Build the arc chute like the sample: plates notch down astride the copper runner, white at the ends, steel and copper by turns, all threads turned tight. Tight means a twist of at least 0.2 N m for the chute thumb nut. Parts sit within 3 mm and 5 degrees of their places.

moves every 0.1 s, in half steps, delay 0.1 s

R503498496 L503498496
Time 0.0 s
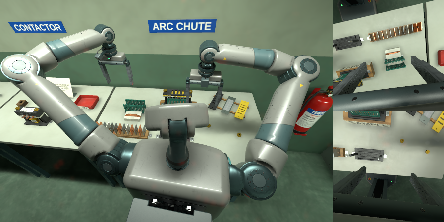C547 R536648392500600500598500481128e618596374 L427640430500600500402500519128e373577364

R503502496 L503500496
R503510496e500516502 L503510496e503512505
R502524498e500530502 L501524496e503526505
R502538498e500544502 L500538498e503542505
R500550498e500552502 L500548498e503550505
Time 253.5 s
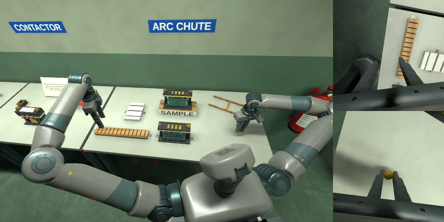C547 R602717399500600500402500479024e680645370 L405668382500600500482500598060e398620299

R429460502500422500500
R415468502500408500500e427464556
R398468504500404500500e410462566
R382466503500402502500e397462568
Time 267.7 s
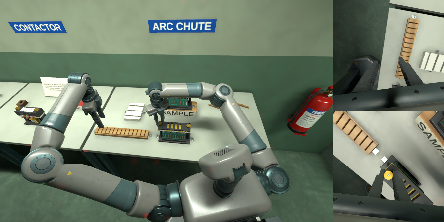C547 R479700401500600500588500547024e563646402 L405668382500600500482500598060e398620299

R502498498500578500500
R502498498500612500500
R502498498500624500500
R500498498500628500500e500470486
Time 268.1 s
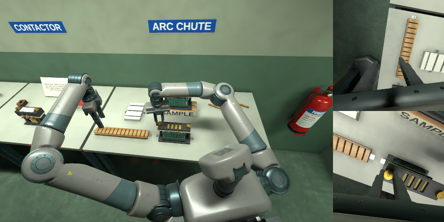C547 R479700401500600500600500492024e564643401 L405668382500600500482500598060e398620299

R500498498500628500500
R500498498500628500500
R500498498500628500500
R500498498500628500500
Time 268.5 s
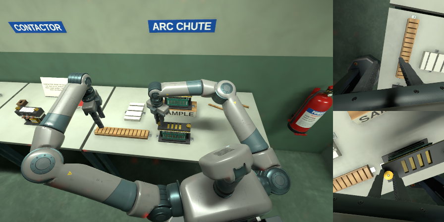C547 R479700401500600500565500424024e564637398 L405668382500600500482500598060e398620299

R500498498502630500500e497464477
R500498498502630500500
R500498498502628500500
R500498498502628500500
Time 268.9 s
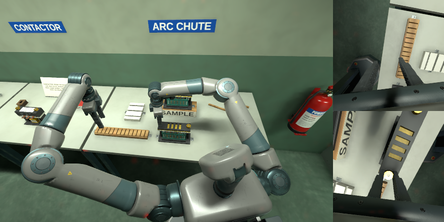C547 R479700401500600500491500400024e564631394 L405668382500600500482500598060e398620299

R500498498502628502500
R500498498502628500500e490462468
R500496500500628500500
R500496500500628500500
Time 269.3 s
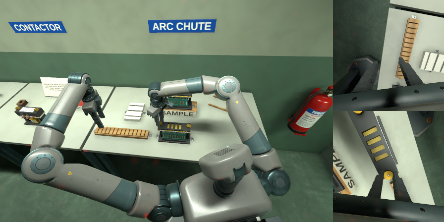C547 R479700401500600499423500436024e563624389 L405668382500600500482500598060e398620299

R500496500502628500500
R500496500502628500500e484460459
R500496500502630500500
R502496500502630500500
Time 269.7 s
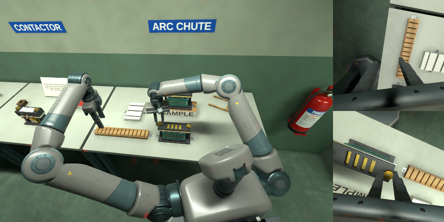C547 R479700401500600499400500510024e561617383 L405668382500600500482500598060e398620299

R502496500502628500500
R502496500502628500500
R502496500502628498500
R502496500500628498500
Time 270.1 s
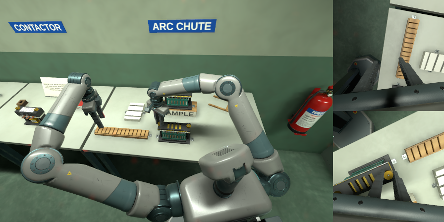C547 R479700401499600500437500578024e558611375 L405668382500600500482500598060e398620299

R502496500500624498500e478488471
R502496498500592500500e490498488
R502496498502552500500
hold
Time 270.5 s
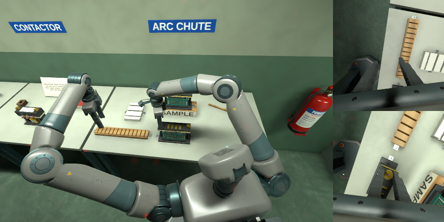C547 R479700401500600500492500600024e556609371 L405668382500600500482500598060e399620299

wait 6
R502494498
hold
hold
R502494498500500500511
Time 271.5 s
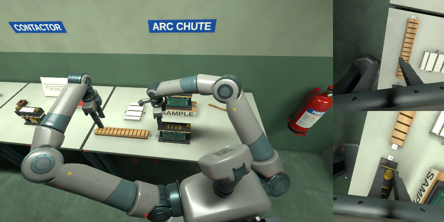C547 R479700401500600500494500600024e556609370 L405668382500600500482500598060e399620299

hold
hold
hold
R502500498500486500500
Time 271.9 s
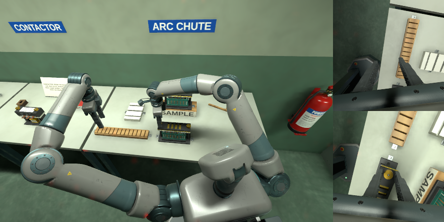C547 R479699401500600500494500600035e556609370 L405668382500600500482500598060e399620299

R502500498500444500500
R502500498500400500500
R502500498500374500500
R502500498500366500500
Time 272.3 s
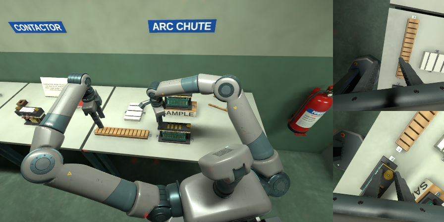C547 R479700401500600500447500585035e558613376 L405668382500600500482500598060e399620299

R502498498500364500500
R502498498500364502500
R502498498500364502500
R502498498500364500500
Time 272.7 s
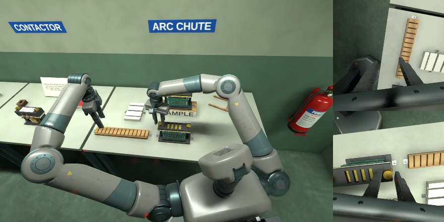C547 R479700401500600500402500518035e562620385 L405668382500600500482500598060e398620299

R504498499500364500500
R502498498500366500500
R502498498500366500500
R502498498500364500500e500540526
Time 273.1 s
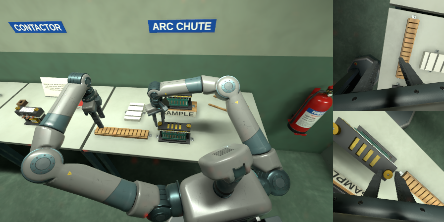C547 R479700401500600500421500439035e564627392 L405668382500600500482500598060e398620299

R502498498500364500500
R502500498500364502500
R502500498500364500500
R502500498500364500500
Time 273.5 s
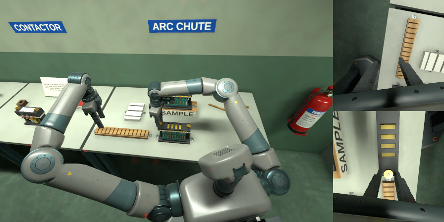C547 R479700401500600500492500400035e564634396 L405668382500600500482500598060e398620299

R502498498500364500500
R503498496500364500500e496534516
R505498497500364500500
R502498498500364500500
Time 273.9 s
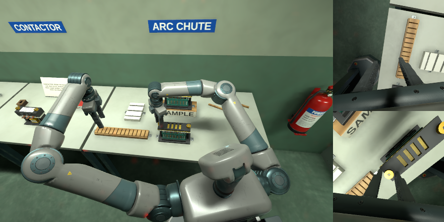C547 R479700401500600500569500428035e564640400 L405668382500600500482500598060e398620299

R502498498500364500500
R502498498500364500500
R502498498500364500500
R502498498500364500500
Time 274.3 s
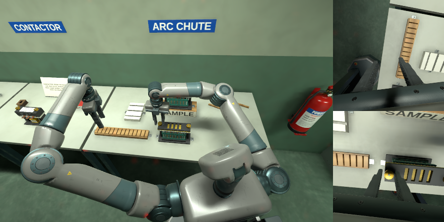C547 R479700401500600500600500503035e563646402 L405668382500600500482500598060e398620299

R502498498500364500500
R503500496500376500500e492518503
R502498498502414500500
R503498496502452500484e499492496
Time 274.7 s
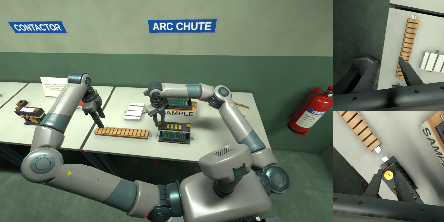C547 R479700401500600500572500570035e562650403 L405668382500600500482500598060e398620299

hold
R504498499500494500500
hold
R503498496500514500500
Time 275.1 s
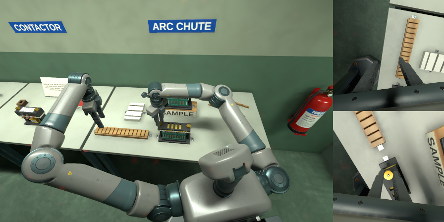C547 R479700401500600500566500576024e563649403 L405668382500600500482500598060e399620299

R503498496500552500494
R503498496500592500500
R503498496500618500500
R501498496500626500500
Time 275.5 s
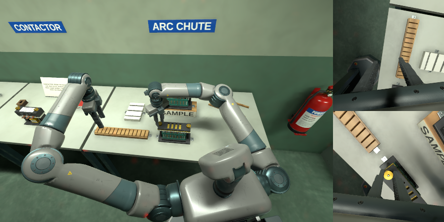C547 R479700401500600500592500540024e563646402 L405668382500600500482500598060e398620299

R501498496500628502500e499474490
R501498496500630502500
R501498496500630502500
R501498496500628502500
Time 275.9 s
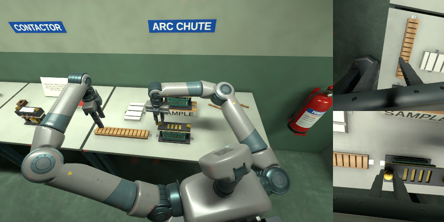C547 R479700401500600500593500463024e564641400 L405668382500600500482500598060e398620299

R499498496500628502500e498468484
R499498496500628502500
R499498496500630502500
R498498498500628500500
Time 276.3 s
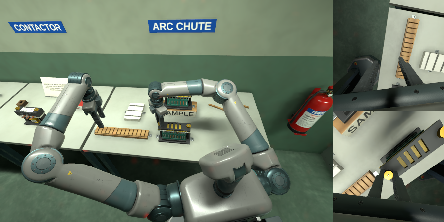C547 R480700401500600500539500408024e564635397 L405668382500600500482500598060e398620299

R498498498500628500500
R498498498502628500500
R498498498502630502500e494460473
R498496498502630502500
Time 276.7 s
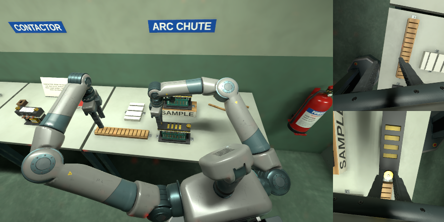C547 R480700401501600499463500407024e564630393 L405668382500600500482500598060e398620299

R498496500502628502500
R498496500502628500500
R498496500502628500500
R498496500502630500500
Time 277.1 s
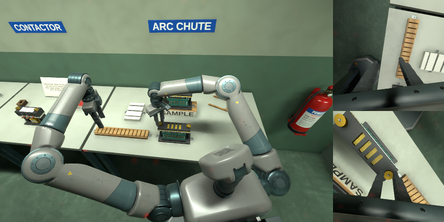C547 R479700401500600499408500460024e563623388 L405668382500600500482500598060e398620299

R500496500502630500500e482460459
R500496500502628500500
R500496500502628500500
R500496500502628500500
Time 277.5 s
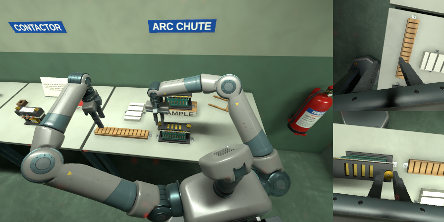C547 R479700401500600499407500537024e561616381 L405668382500600500482500598060e398620299

R500496500502628500500
R502496500502628500500
R502496500500626500500
R502496500500614500500e476488468
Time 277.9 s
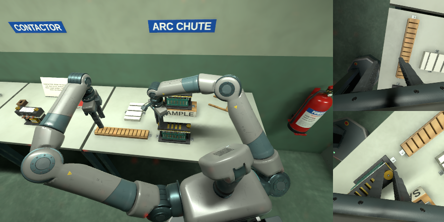C547 R479700401499600500461500592024e557610373 L405668382500600500482500598060e398620299

R502496500500576500500
R502496498500538498500
hold
hold
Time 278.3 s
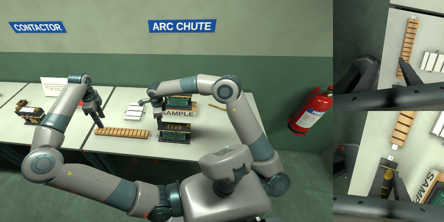C547 R479700401500600500494500600024e555609370 L405668382500600500482500598060e399620299

hold
R502496498502498500511
hold
hold
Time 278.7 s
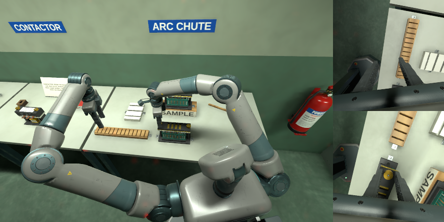C547 R479700401500600500493500600035e555609370 L405668382500600500482500598060e399620299

R502498498500500500500
R502498498500490500500
R502500498500450500500
R504500499500406500500
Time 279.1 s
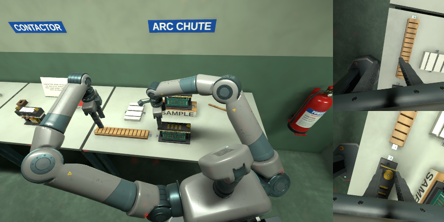C547 R479700401500600500484500599035e556609371 L405668382500600500482500598060e399620299

R504500499500376500500
R504500499500366500500
R502498498500364500500
R502498498500364500500
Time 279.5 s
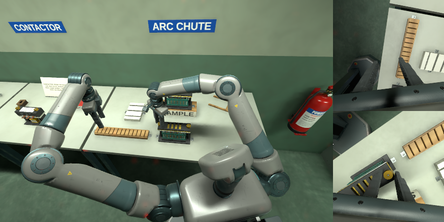C547 R479700401500600500419500558035e560615380 L405668382500600500482500598060e399620299

R502498498500364500500
R502498498500364500500
R502498498500364500500
R502498498500364500500
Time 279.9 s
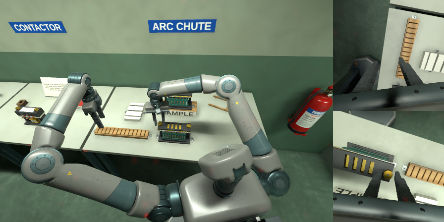C547 R479700401500600500402500479035e563623388 L405668382500600500482500598060e398620299

R502498498500366500500
R502498498500366500500
R502498498500364500500e500540526
R502500498500364500500
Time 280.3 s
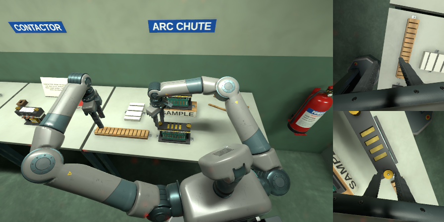C547 R479700401500600500450500413035e564630394 L405668382500600500482500598060e398620299

R502500498500364500500
R503500496500364500500
R502498498500364500500
R502498498500364500500
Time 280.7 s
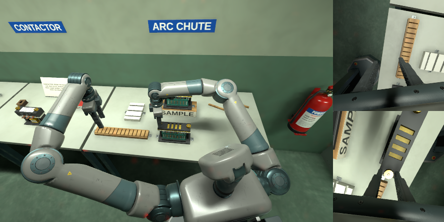C547 R479700401500600500531500405035e564637398 L405668382500600500482500598060e398620299

R502498498500364500500e492532513
R503498496500364500500
R504498499500364500500
R505498497500364500500
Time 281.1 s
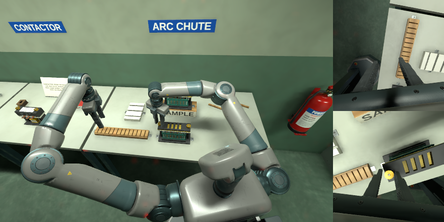C547 R479700401500600500592500460035e564643401 L405668382500600500482500598060e398620299

R502498498500364500500
R502498498502364500500
R502498498502364500500
R502498498502374500500
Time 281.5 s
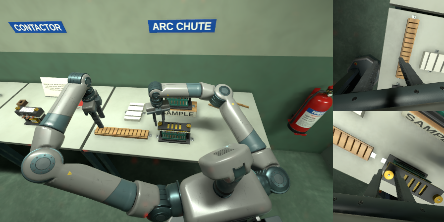C547 R479700401499600500591501541035e563648403 L405668382500600500482500598060e398620299

R502498498500408498500
R502500498500448498484
hold
hold
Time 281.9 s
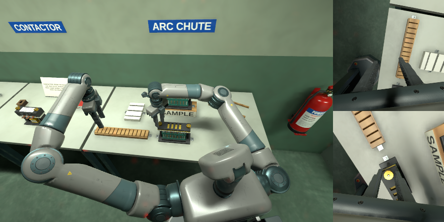C547 R479700401500600500566500575024e562651403 L405668382500600500482500598060e398620299

hold
R503498496500510502500
R503498496500548502494
R503498496500588500500e501478492
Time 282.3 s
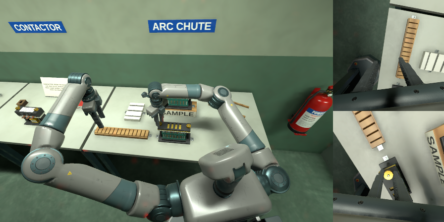C547 R479700401500600500572500569024e562650403 L405668382500600500482500598060e398620299

R503498496500616500500
R501498496500626500500
R501498496500628500500
R501498496500628500500
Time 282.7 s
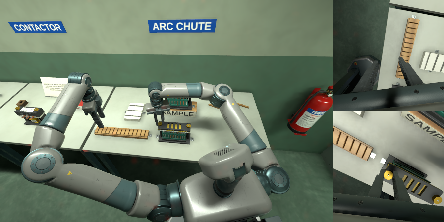C547 R479700401500600500600500502024e563645402 L405668382500600500482500598060e398620299

R501498496500628502500
R501498496500628502500
R499498496500628502500
R499498496500628502500e498470486
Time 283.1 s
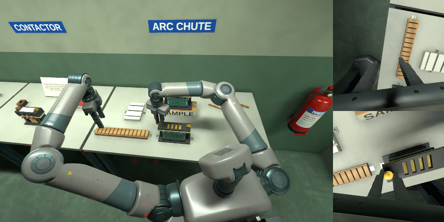C547 R479700401500600500572500431024e564641400 L405668382500600500482500598060e398620299

R499498496500628502500
R498498498500626500500
R498498498500626500500
R498498498502628500500
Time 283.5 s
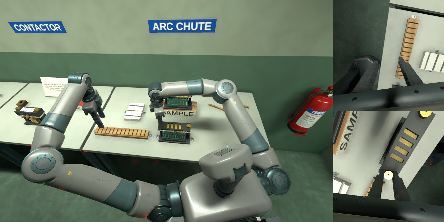C547 R480700401501600499502499400024e564635397 L405668382500600500482500598060e398620299

R498498498502628502500e495460475
R498498498502628502500
R498498500502628502500
R498496500502628500500
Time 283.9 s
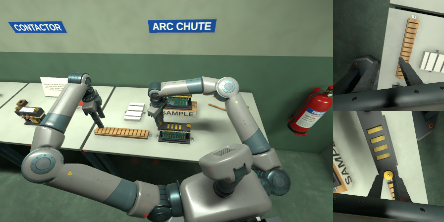C547 R479700401500600499431500428024e564628393 L405668382500600500482500598060e398620299

R498496500502628500500
R498496500502628500500
R500496500502628500500
R500496500502628500500
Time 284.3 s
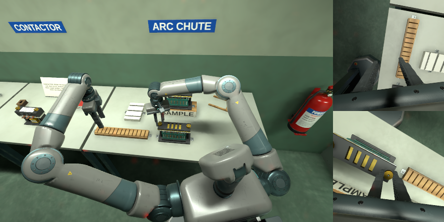C547 R479700401500600499400500498024e563622387 L405668382500600500482500598060e398620299

R500496500502628500500
R500496500502628500500e476462454
R500496500502628500500
R502496500502628500500
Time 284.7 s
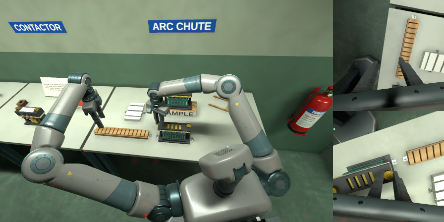C547 R479700401500600500428500570024e560615380 L405668382500600500482500598060e398620299

R502496500500628500500
R502496500500618500500
R502496500500580500500
hold
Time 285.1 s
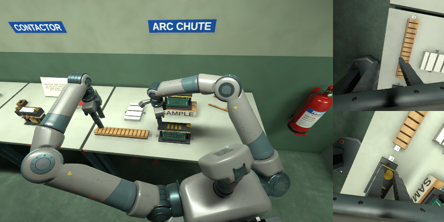C547 R479700401499600500490500599024e557610372 L405668382500600500482500598060e398620299

R502496498
hold
hold
R502496498500500498511
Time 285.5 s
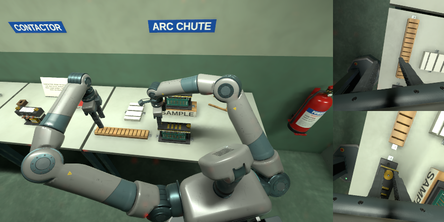C547 R479700401499600500494500600024e557610372 L405668382500600500482500598060e399620299

hold
hold
hold
R504500499500490500500
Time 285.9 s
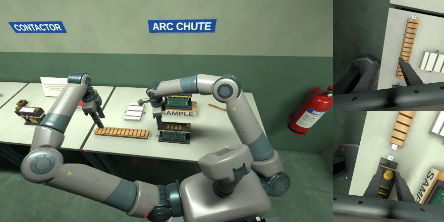C547 R479700401500600500495500600035e556610372 L405668382500600500482500598060e399620299

R504500499500448502500
R502500498500404502500
R502500498500376500500
R502498498502368500500
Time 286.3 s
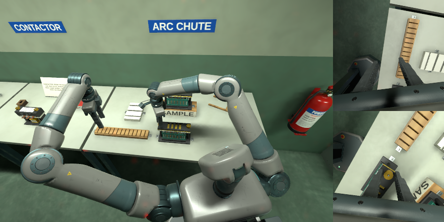C547 R479700401500600500450500587035e559613377 L405668382500600500482500598060e399620299

R502498498502366500500
R502498498500364500500
R502498498500364500500e510542542
R502498498500364500500
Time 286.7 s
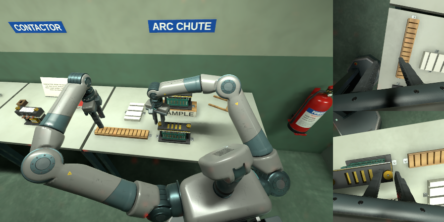C547 R479700401500600500402500521035e562620386 L405668382500600500482500598060e398620299

R502498498500364500500
R503498496500364500500
R502498498500364500500
R502498498500364500500
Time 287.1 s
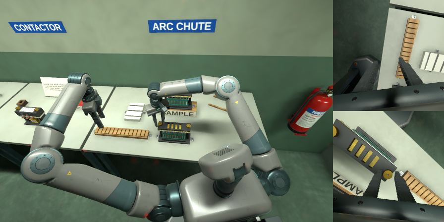C547 R479700401500600500419500442035e564627392 L405668382500600500482500598060e398620299

R502500498500364500500e500542526
R502498498500364500500
R502498498500364500500
R502498498500364500500
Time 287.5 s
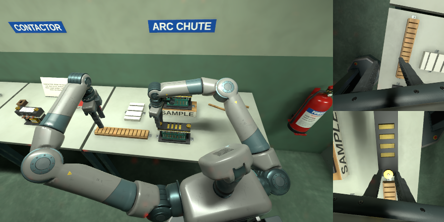C547 R479700401500600500489500401035e564634396 L405668382500600500482500598060e398620299

R504500499500364500500
R504498499500364500500
R502498498500366500500e492534513
R502498498500366500500
